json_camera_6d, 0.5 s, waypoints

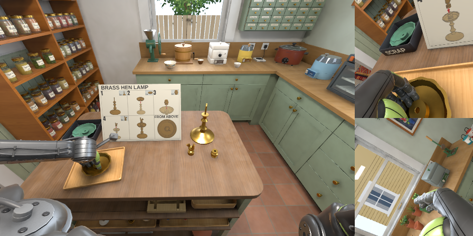R 496 8 126, 74 -49 47, 67 54 -50, 96, tips 15 -12 123, 21 106 124, 4 106 125, -13 107 122, -28 104 102. L -359 204 639, 0 79 62, 72 43 -55, 30, tips 15 -23 124, 21 -70 125, 4 -66 126, -12 -63 122, -27 -72 110. Base. Head 27 38. Camera 1439, 0 -79 -61
{"right": {"position": [0.496, 0.008, 0.126], "rotation": [0.010, -0.685, -0.728, 0.674, 0.543, -0.501], "gripper": 0.096, "thumb": [0.015, -0.012, 0.123], "index": [0.021, 0.106, 0.124], "middle": [0.004, 0.106, 0.125], "ring": [-0.013, 0.107, 0.122], "little": [-0.028, 0.104, 0.102]}, "left": {"position": [-0.359, 0.204, 0.639], "rotation": [0.694, -0.444, 0.567, 0.720, 0.427, -0.547], "gripper": 0.030, "thumb": [0.015, -0.023, 0.124], "index": [0.021, -0.070, 0.125], "middle": [0.004, -0.066, 0.126], "ring": [-0.012, -0.063, 0.122], "little": [-0.027, -0.072, 0.110]}, "base": [0.000, 0.000, 0.000], "head": [0.471, 0.658]}

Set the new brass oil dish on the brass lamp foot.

{"right": {"position": [0.496, 0.007, 0.126], "rotation": [0.010, -0.685, -0.729, 0.673, 0.544, -0.501], "gripper": 0.096, "thumb": [0.015, -0.012, 0.123], "index": [0.021, 0.106, 0.124], "middle": [0.004, 0.106, 0.125], "ring": [-0.013, 0.107, 0.122], "little": [-0.028, 0.104, 0.102]}, "left": {"position": [-0.359, 0.208, 0.641], "rotation": [0.694, -0.439, 0.570, 0.720, 0.430, -0.545], "gripper": 0.011, "thumb": [0.017, -0.051, 0.116], "index": [0.020, -0.054, 0.121], "middle": [0.004, -0.059, 0.122], "ring": [-0.012, -0.062, 0.122], "little": [-0.027, -0.064, 0.109]}, "base": [0.000, 0.000, 0.000], "head": [0.470, 0.661]}
